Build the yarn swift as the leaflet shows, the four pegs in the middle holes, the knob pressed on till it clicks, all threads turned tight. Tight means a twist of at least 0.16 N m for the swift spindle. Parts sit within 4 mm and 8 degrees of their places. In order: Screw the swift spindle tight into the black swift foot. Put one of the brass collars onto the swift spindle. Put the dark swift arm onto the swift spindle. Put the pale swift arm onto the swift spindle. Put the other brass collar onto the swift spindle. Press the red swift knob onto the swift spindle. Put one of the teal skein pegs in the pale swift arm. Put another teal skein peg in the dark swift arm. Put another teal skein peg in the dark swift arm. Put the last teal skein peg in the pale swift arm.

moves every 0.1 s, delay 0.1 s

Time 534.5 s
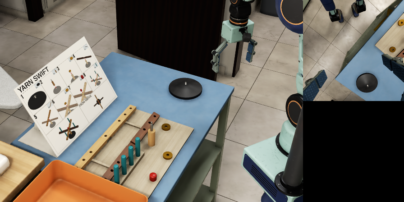C538 R576730592500600501412500453138e608619521

hold
B504498500
B514492500
B527485500
B539479500
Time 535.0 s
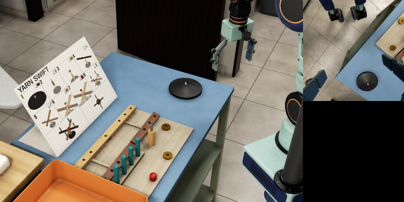C538 R576730599500600501412501453138e608619528

B546475500
B549473500
B548473499
B542476499
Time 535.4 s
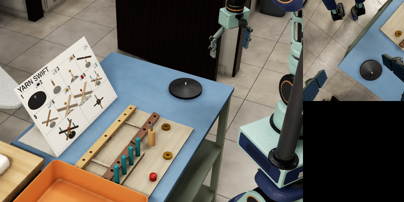C538 R576730623500600501412500453138e609619552

B533482500
B520489500
hold
hold
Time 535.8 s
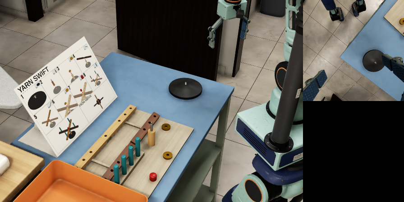C538 R577730635500600500411500453138e609619564

hold
hold
hold
hold
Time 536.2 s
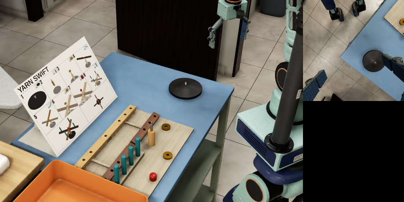C538 R577730634500600501412500453138e609619563

R499498499500500500460
R496492496500499500460
R490486490500497500460
R478491478500491500460
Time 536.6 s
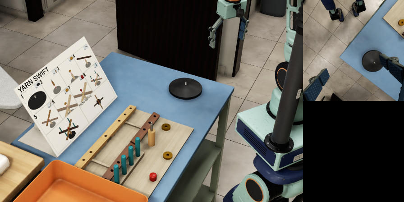C538 R575728633500600501412500452123e609619562

R466502466500484500460
R460512460500478500460
R459516458500474500460
R458518458499473500471
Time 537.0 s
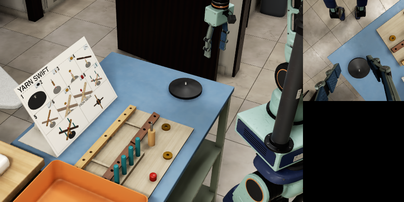C538 R560730618500600501428501431066e609618557

R459518459499473500500
R459518459499472500500
R458517459500472501500
R458518458499472501500
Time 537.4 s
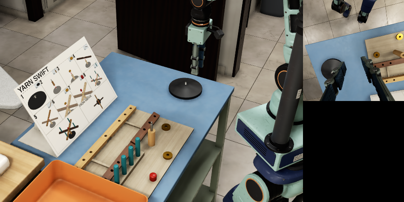C538 R542737599501600501463501407044e603618558

R458518458499472500500
R458517459499473501500
R458518458499472501500
R459518460500473501500
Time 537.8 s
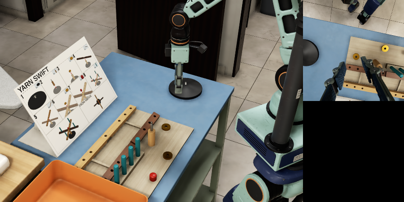C538 R521746578501600500511500401044e589623563

R459518460500475501500
R461520462499482501500
R467522467499489501500
R479522479500495501500
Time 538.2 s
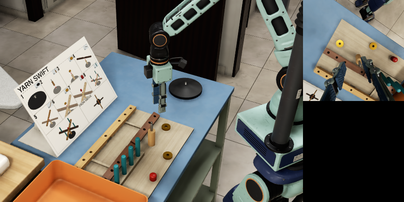C538 R506754563501600500537500407044e577629565

R490519490
R497510498
R499503500
hold
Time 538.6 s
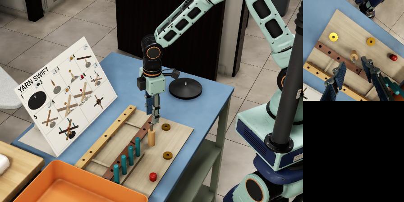C538 R501761559500600500540500408044e568634565

hold
R498508500
R496519498
R497531499
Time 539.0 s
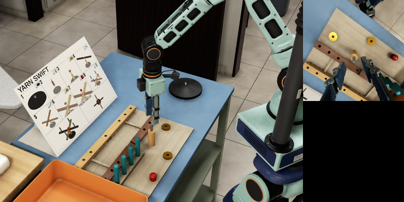C538 R501763559500600500539500408044e568635565

R499538499
R500538500
R500533500
R500524500
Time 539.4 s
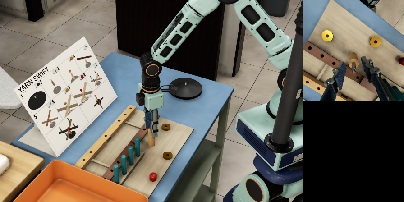C538 R500779559500600500539500408044e559643567

R500515500
R500507500
R500502500
hold
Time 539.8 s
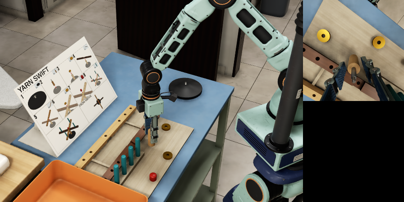C538 R500785559500600500539500408044e555647567

hold
R500500500500500500460
R500500500500500500460
R500500500500500500460
R500500500500500500466
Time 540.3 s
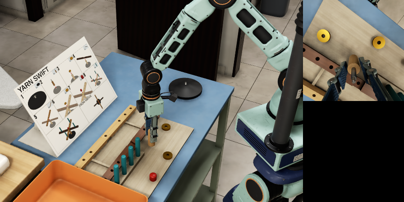C538 R500785559500600500539500408027e555647567

hold
hold
hold
hold
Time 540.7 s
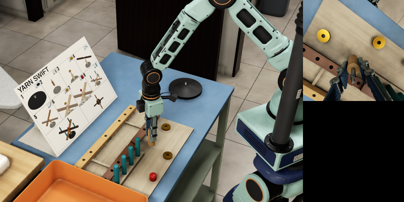C538 R500785559500600500539500408026e555647567

R500498500
R500489500
R501478502500499500500
R504466510500496500500
R509462520499491499500
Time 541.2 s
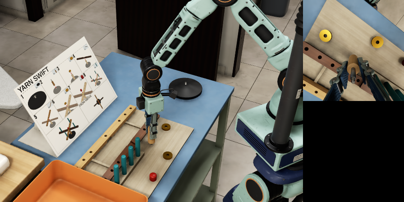C538 R501778559500600501541501409026e561641567

R516472536499478499500
R521486550499465500500
R523495555499459500500
R524497556500457500500
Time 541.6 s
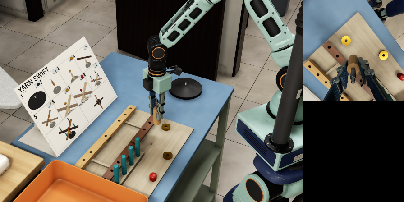C538 R508768577499600500573500431026e574637580

R523498555500456500500
R523497555500456500500
R524497556500456500500
R524497556500456500500
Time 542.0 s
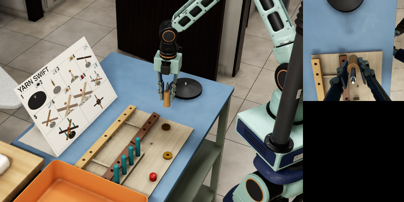C538 R517767599500600500599500483026e583639592

R523498556500456501500
R523498556500456501500
R523498557501456500500
R523498556501459500500
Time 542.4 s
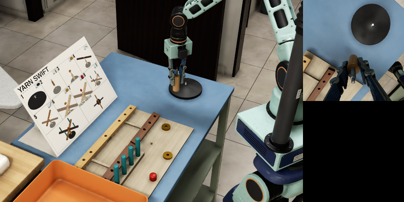C538 R529765626500600499584500554026e601647608

R522503552500470500500
R519508545500483501500
R512514529501492500500
R505516512501497500500
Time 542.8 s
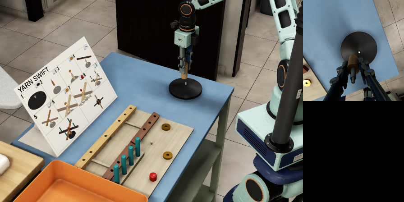C538 R538767648500600499557501582026e608656616

R500511502
hold
hold
hold
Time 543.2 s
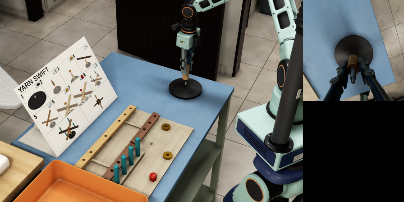C538 R539771649500600500556500583026e608657617

hold
R501506500
R502511500
R502512499
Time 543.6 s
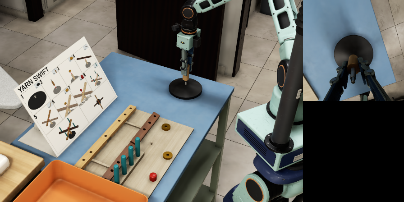C538 R539774649500600500556500583026e607658618

R501511499
R500510500
R500509500
hold
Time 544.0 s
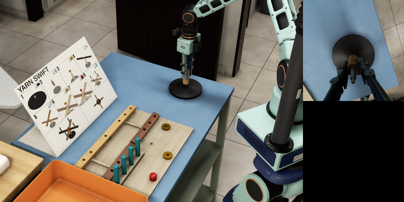C538 R539778649500600500556500583026e607661619

R500501501
hold
hold
R500501501500524500500
R500501501500548500500
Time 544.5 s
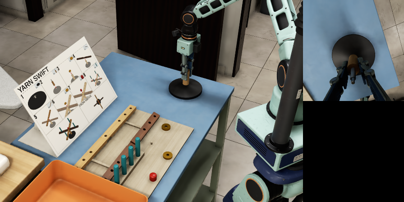C538 R539778649500600500556500583026e607661619

R500501501500556499500
R500501501500557499500e487491492
R501501501500557499500
R501501501500557499500
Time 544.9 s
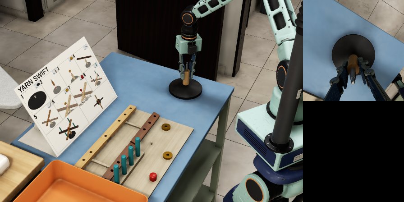C538 R539778649499600500598501520026e601656615

R502501502500556499500
R502501502500556498500
R502501501500556498500
R503501501500556498500
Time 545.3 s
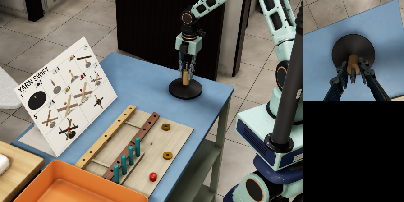C538 R539778649499600500580501440026e595652611

R503501501499556498500
R503501501499556498500
R503501501499557498500
R503501500499556498500
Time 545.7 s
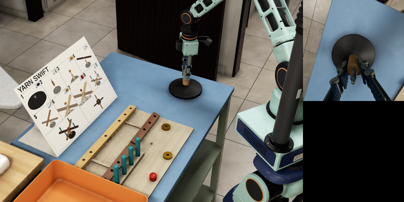C538 R539778649498600501496501400026e586649604

R503501500498556498500
R504501500498556498500
R503501500499557499500
R503501499499557499500
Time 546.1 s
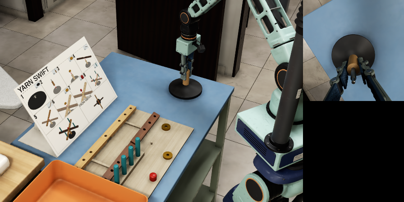C538 R539778649499600500430500429026e581648600

R503501499499556499500
R503501499499556499500
R503501499499557499500
R502501499500555499500
